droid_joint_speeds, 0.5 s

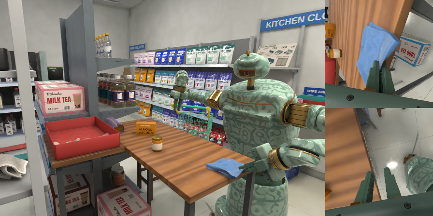R joints 158 94 -100 138 -143 161 65, 360 -396 111, 7 -11 -99, -100 -2 -7, 21. L joints 121 75 -107 111 155 -61 35, 528 227 22, 8 -80 -60, -4 59 -80, 3. Torso joints 106. Base. Camera 1130 608 374, -54 -82 -20, -84 54 2

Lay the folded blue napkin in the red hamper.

[0.00, 0.00, 0.00, 0.00, 0.00, 0.00, 0.00, 0.81, 0.28, -0.10, 0.02, 0.06, -0.22, -0.26, 0.58, 1.00, 0.000, 0.000, 0.000, 0.000]
